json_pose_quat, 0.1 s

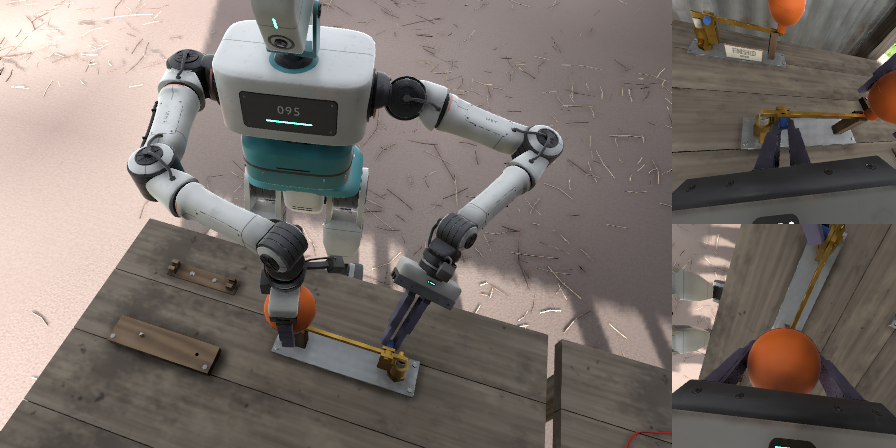R 503 59 137, 0 0 -100, 100 8 0, 99. L 512 266 99, 63 -37 -68, -17 -92 34, 13. Base. Camera 862 163 972, -58 -4 -81, -12 99 4
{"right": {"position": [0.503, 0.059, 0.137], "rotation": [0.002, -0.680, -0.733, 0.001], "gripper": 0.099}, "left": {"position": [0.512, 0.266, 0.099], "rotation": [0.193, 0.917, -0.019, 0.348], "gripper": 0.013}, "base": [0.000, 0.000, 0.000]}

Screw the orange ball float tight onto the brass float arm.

{"right": {"position": [0.503, 0.060, 0.136], "rotation": [0.002, -0.821, -0.570, 0.000], "gripper": 0.095}, "left": {"rotation": [0.193, 0.917, -0.018, 0.349], "gripper": 0.000}}
